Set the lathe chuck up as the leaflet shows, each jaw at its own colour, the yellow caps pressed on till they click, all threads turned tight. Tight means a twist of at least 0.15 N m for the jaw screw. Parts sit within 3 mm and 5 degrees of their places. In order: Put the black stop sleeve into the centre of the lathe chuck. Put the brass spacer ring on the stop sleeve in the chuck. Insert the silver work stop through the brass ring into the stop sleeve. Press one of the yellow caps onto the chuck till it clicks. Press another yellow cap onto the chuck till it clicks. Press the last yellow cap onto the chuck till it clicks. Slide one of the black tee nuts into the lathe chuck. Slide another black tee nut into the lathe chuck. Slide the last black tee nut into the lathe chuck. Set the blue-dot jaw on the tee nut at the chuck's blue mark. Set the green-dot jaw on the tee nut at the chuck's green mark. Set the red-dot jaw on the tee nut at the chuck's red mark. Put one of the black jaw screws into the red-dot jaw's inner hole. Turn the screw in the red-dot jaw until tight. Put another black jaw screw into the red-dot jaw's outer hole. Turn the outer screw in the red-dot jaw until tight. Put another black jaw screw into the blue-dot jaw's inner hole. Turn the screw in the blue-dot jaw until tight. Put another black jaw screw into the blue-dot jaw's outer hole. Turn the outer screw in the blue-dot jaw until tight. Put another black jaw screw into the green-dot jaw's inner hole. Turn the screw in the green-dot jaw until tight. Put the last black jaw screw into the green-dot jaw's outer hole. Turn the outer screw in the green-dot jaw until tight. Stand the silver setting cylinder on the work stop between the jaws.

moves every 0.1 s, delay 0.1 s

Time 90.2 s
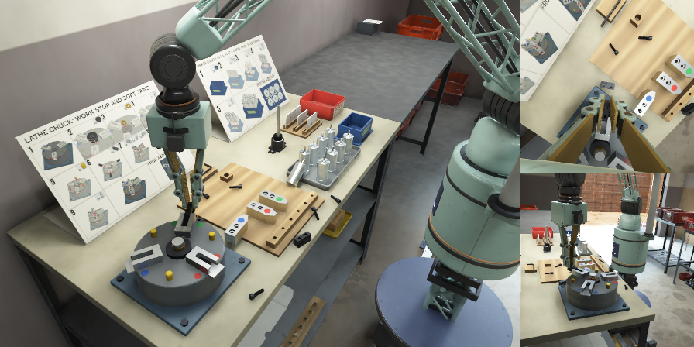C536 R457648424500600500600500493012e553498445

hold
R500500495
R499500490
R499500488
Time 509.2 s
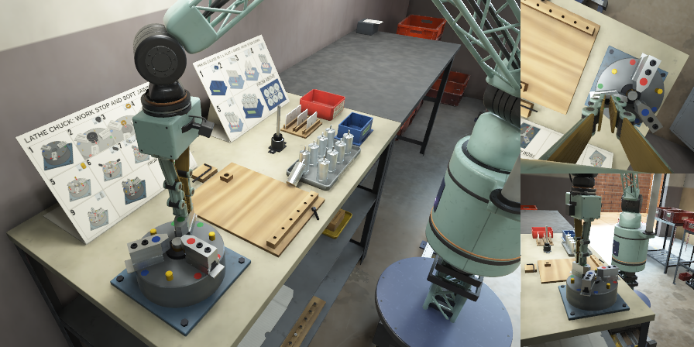C536 R456639407500600500465500406010e554495436

R500500500500540500500
R500500500500541500500
R500500500500541500500
R500500500500541500500
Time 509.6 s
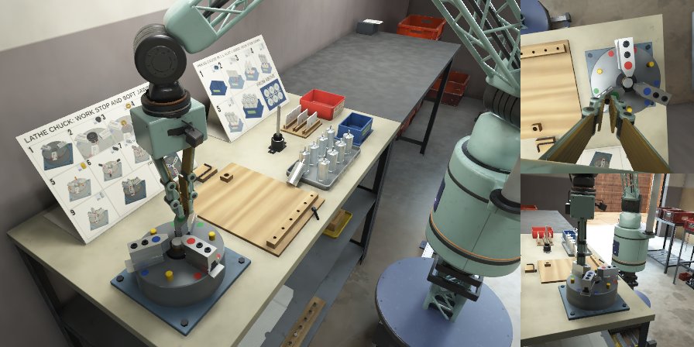C536 R456639407500600500415500447010e554495436

R500500500500541500500
R500500500500541500500
R500500500500541500500
R500500500500541500500
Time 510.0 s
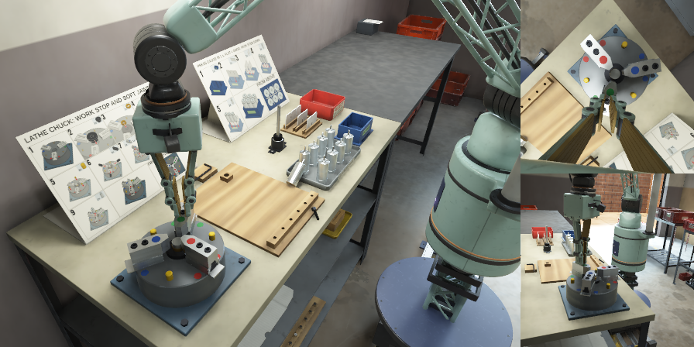C536 R456639407500600500400500505010e554495436

R501500500500541500500
R501500500500541500500
R501500500500541500500
R500500500500541500500
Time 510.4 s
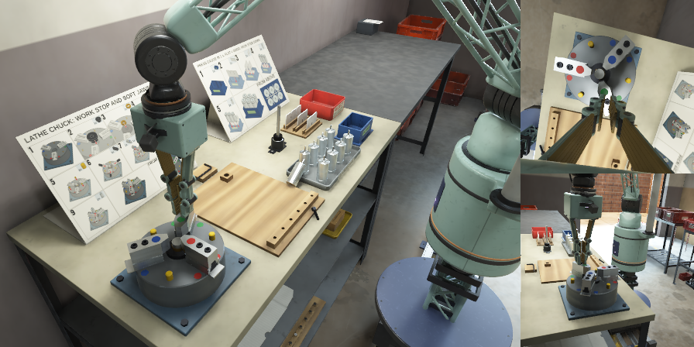C536 R456639407500600500420500561010e554495436

R501500500500542500500
R501500500500542500500
R501500500500541500500
R501500500500541500500
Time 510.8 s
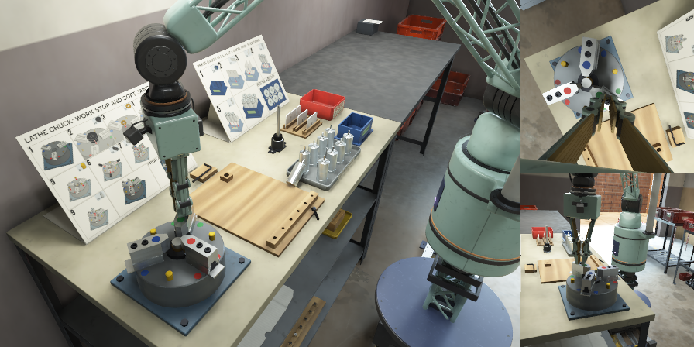C536 R456639407500600500469500595010e554495436

R501500499500541500500
R501500499500542499500
R501500499499542499500
R500500499499542500500
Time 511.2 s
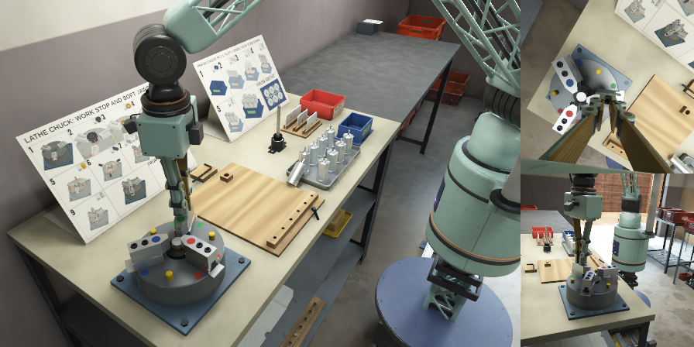C536 R456639407500600500528500596011e554495436

R500501500500542500500
R500501500500542500500
R500501500500541500500
R500500500500541500500
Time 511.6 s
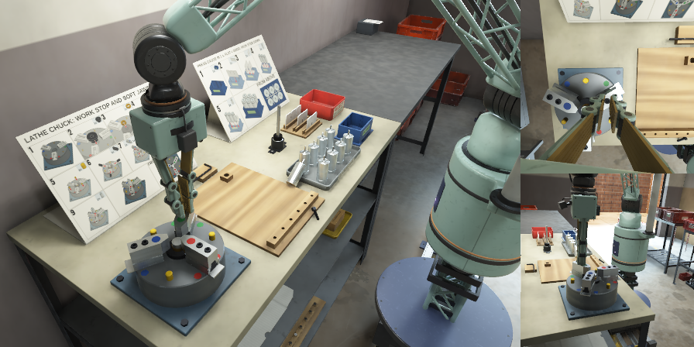C536 R456639407500600500578500562011e554495436

R500500500500541500500
R500500500500541500500
R500500500500542500500
R500500500500542500500
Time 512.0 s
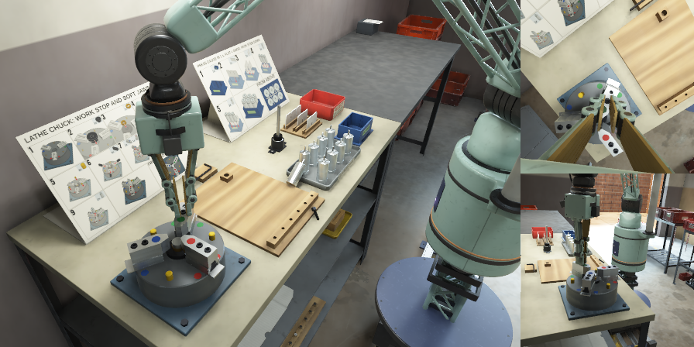C536 R456639407500600500600500507012e554495436

R500501500500542500500
R501501500500541500500
R501501500500541499500
R501500500500534500500
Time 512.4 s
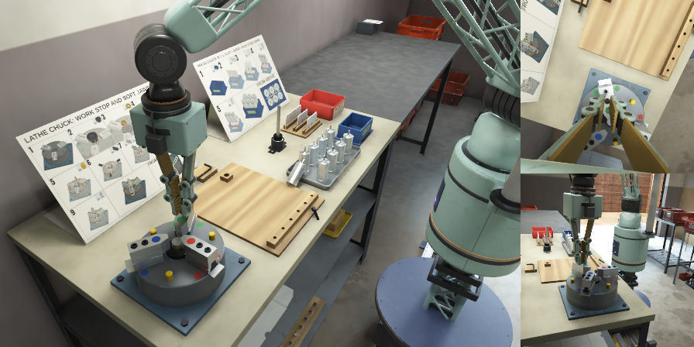C536 R456639407500600500586500449011e554495436

R501500500500518500500
hold
hold
R501500499500500500510
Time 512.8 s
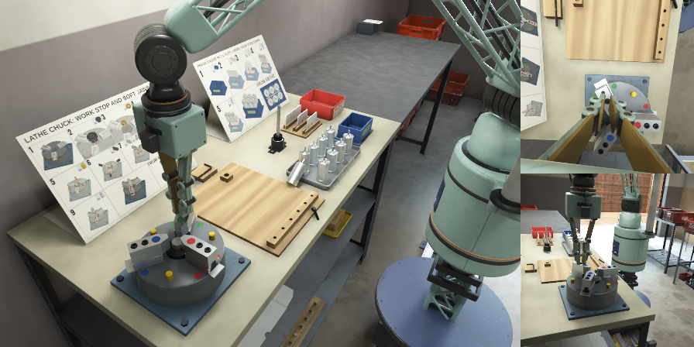C536 R456639407500600500577500436010e554495436

R501500499500500500507
hold
R500501500
hold
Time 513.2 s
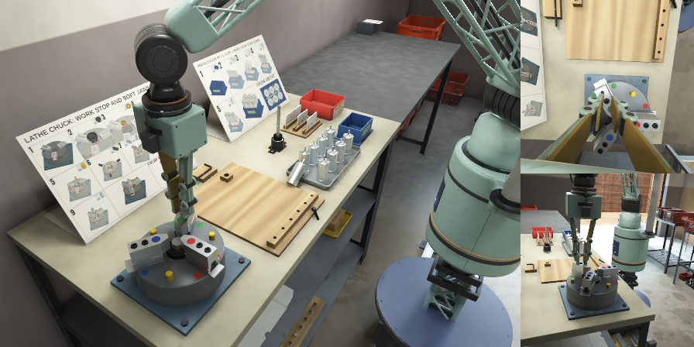C536 R456639406500600500577500436018e554495436

R499500500
R500498500500498500500
R500498500500485500500
R500498500500469500500
R499500500500460500500
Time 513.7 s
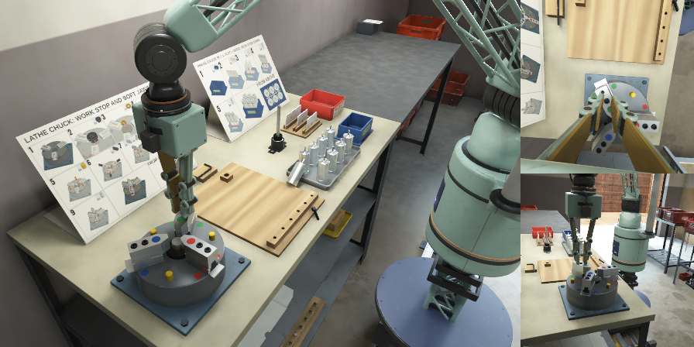C536 R456638407500600500585500448018e554495436

R500500500500458500500
R500500500500459500500
R500500500500459500500
R500500500500459500500
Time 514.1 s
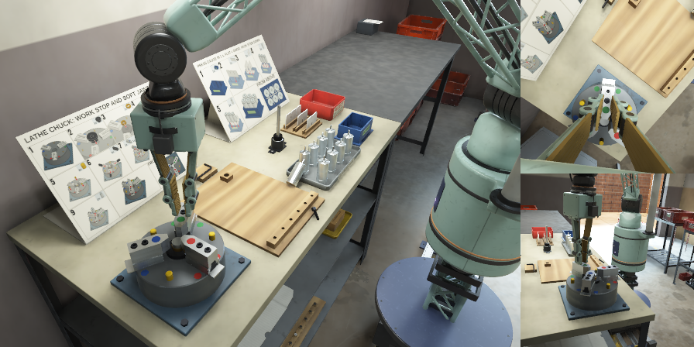C536 R456638407500600500600500506018e554495436

R500500500500459500500
R500500500500459500500
R500500500500459500500
R500500500500459500500
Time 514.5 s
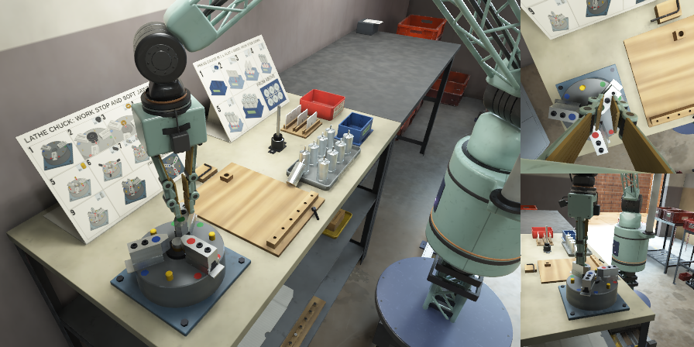C536 R456638406500600500579500561018e554495436

R500500500500459500500
R500500500500459500500
R500500500500459500500
R500500500500459500500
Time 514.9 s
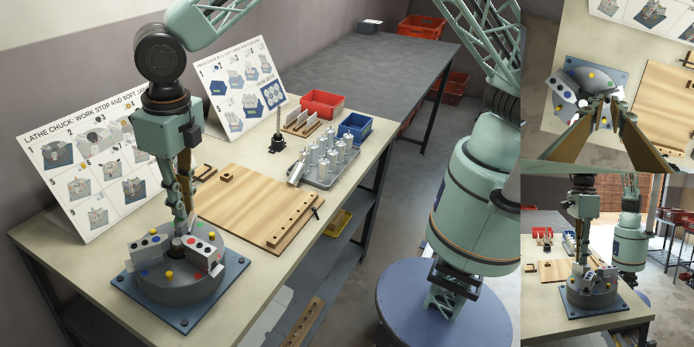C536 R456638406500600500530500595018e554495436

R500500500500458500500
R500500500500458500500
R500500500500459500500
R500500500500460500500
